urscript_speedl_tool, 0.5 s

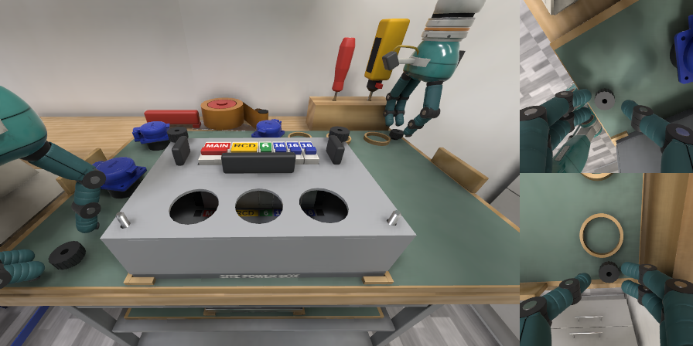R 303 167 395, 0 100 0, -1 0 100, 33, tips 0 -26 145, 12 24 147, -12 25 147. L -200 167 114, 1 100 0, 50 -1 87, 33, tips 0 26 145, 12 -25 146, -12 -25 146. Base. Head 0 37. Camera 217, 0 60 80, 100 0 0

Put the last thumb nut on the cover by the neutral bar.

speedl(in_tool([0.001, 0.002, 0.031, 0.00, 0.00, 0.00]), a=5) # right
rq_move(200) # right
set_thumb([0.000, 0.007, 0.000]) # right
set_index([0.000, -0.008, 0.000]) # right
set_middle([0.000, -0.007, 0.000]) # right
speedl(in_tool([0.000, -0.001, 0.034, 0.00, 0.00, 0.00]), a=5) # left
rq_move(204) # left
set_thumb([0.000, -0.013, -0.004]) # left
set_index([0.000, 0.009, -0.002]) # left
set_middle([0.000, 0.008, -0.002]) # left
set_base([0.000, 0.000, 0.000])
set_head([0.00, 0.00])
